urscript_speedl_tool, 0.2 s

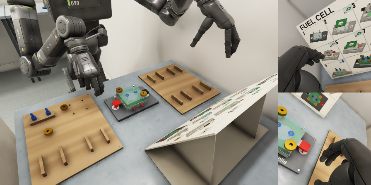R -153 367 459, 0 100 0, 54 0 -84, 36, tips 14 21 124, 24 73 125, 7 73 125, -10 40 66, -21 39 60. L 242 211 490, -1 100 0, -80 0 59, 96, tips 15 12 123, 21 -106 124, 4 -106 125, -13 -107 122, -28 -105 102. Base. Camera 446, 2 64 77, 100 -3 0

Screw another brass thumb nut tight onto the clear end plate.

speedl(in_tool([-0.203, -0.059, 0.025, 0.00, -0.01, -0.46]), a=5) # right
rq_move(159) # right
set_thumb([0.000, 0.000, 0.000]) # right
set_index([0.000, 0.000, 0.000]) # right
set_middle([0.000, 0.000, 0.000]) # right
set_ring([0.000, 0.000, 0.000]) # right
set_little([0.000, 0.000, 0.000]) # right
speedl(in_tool([0.005, 0.003, -0.002, 0.00, 0.00, 0.00]), a=5) # left
rq_move(0) # left
set_thumb([0.000, 0.000, 0.000]) # left
set_index([0.000, 0.000, 0.000]) # left
set_middle([0.000, 0.000, 0.000]) # left
set_ring([0.000, 0.000, 0.000]) # left
set_little([0.000, 0.000, 0.000]) # left
set_base([0.000, 0.000, 0.00])
